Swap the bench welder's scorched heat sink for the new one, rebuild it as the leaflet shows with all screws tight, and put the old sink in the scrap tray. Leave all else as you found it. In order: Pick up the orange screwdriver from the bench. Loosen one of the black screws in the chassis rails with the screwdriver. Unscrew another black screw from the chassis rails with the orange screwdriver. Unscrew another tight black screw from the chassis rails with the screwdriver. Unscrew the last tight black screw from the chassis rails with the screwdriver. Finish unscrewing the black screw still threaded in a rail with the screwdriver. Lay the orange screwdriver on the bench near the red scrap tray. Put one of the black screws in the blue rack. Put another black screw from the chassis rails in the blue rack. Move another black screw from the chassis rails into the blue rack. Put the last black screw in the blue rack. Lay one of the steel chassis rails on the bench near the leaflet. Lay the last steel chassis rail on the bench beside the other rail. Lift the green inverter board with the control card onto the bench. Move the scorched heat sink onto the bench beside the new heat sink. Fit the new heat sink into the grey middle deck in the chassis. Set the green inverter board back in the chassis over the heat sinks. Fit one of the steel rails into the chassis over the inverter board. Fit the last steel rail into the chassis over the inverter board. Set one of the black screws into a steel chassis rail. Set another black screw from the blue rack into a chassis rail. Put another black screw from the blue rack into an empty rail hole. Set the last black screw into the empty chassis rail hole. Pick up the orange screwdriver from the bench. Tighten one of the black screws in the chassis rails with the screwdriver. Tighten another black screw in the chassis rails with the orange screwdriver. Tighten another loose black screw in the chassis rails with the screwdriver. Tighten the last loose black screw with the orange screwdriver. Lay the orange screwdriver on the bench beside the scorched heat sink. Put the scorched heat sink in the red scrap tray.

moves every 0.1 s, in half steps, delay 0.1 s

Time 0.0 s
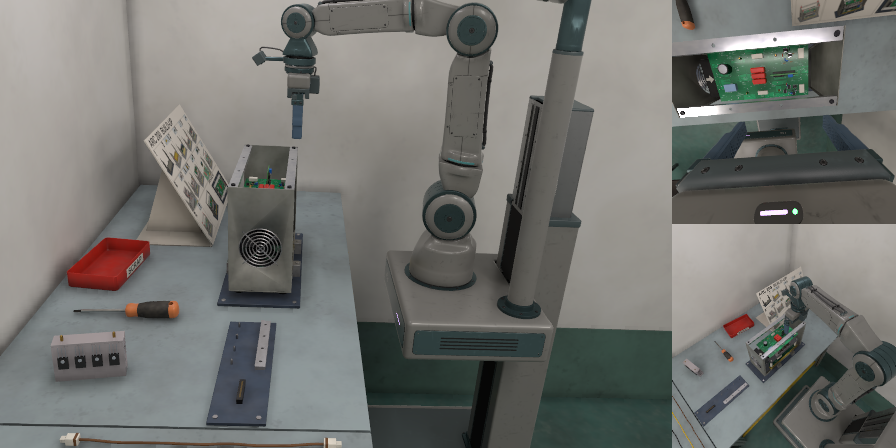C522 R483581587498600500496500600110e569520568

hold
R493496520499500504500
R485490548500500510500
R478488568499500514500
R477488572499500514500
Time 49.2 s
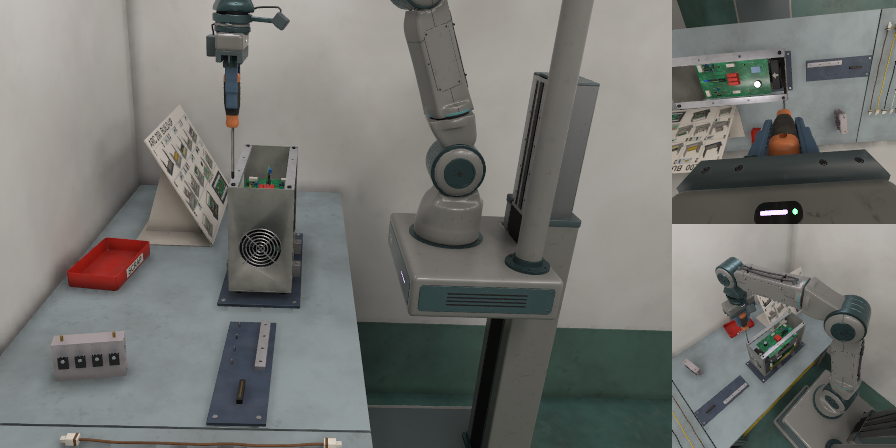C522 R455557536502600500504500400031e538500565

R500498500500580500500
R500500500500598500500
R500498500500600500500
R500498500500602500500
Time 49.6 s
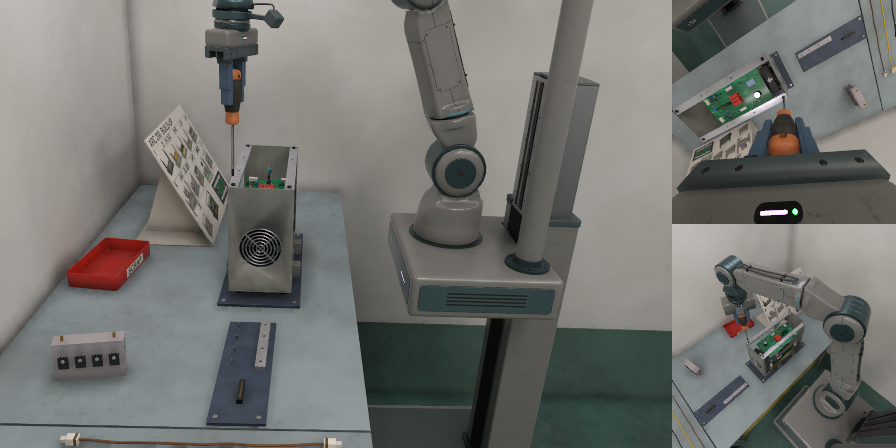C522 R455556536501600499447500415031e539500563

R500500500500602500500
R500500500500600500500
R499500502500602500500
R499500502500602500500
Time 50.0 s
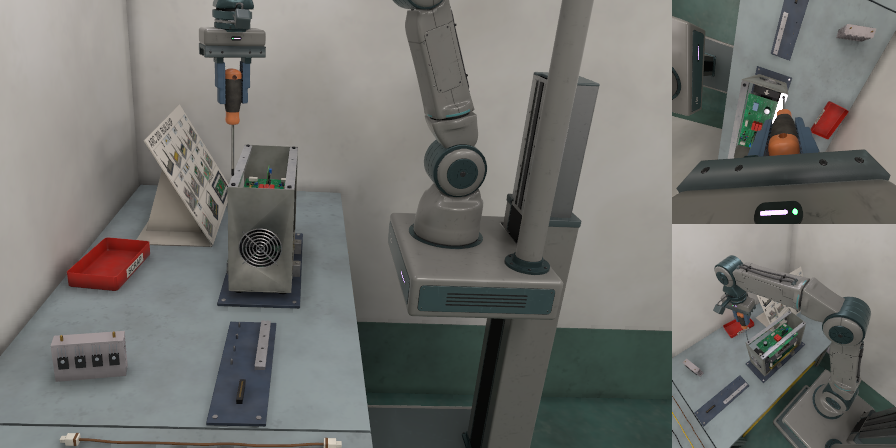C522 R455556536500600498401500485031e539500562

R500500500500602500500
R500500500500602500500
R502500501498602499500
R500500500498600499500
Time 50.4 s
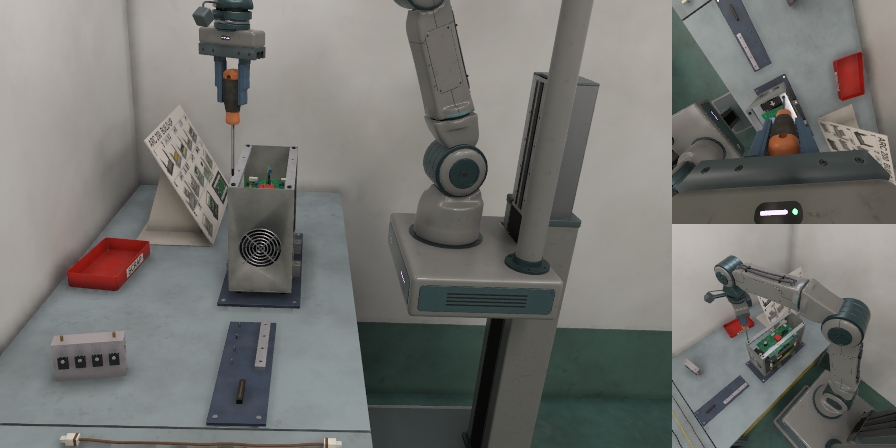C522 R455556536499600499413500550031e539500561

R499500502500600500500
R500500500500602500500
R502500501500602500500
R500498500500602500500
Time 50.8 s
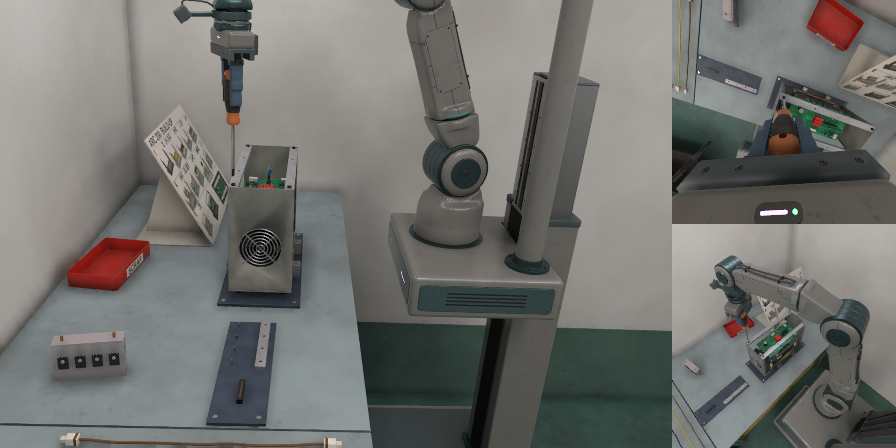C522 R455557536498600499472500596031e540500560

R500498500500602500500
R500500500500602500500
R501500498500602500500
R500498500500602500500
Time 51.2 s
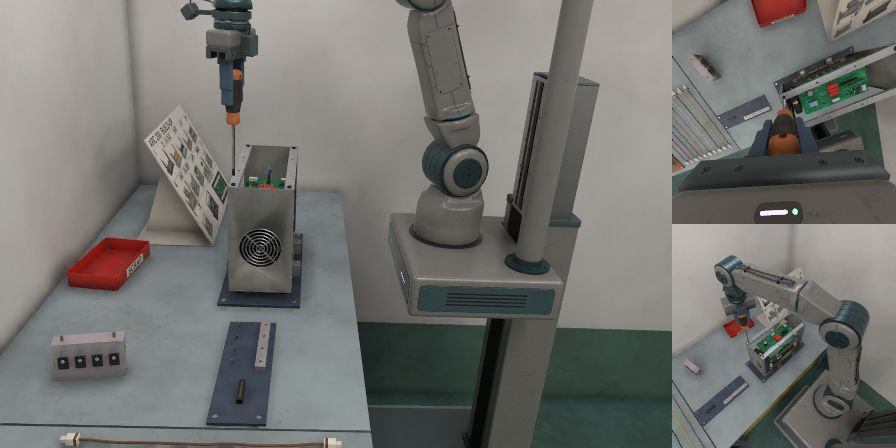C522 R455557535498600501547500588031e540500558

R500498500500600500500
R500500503500600500500
R502500501500602500500
R500500500500602500500
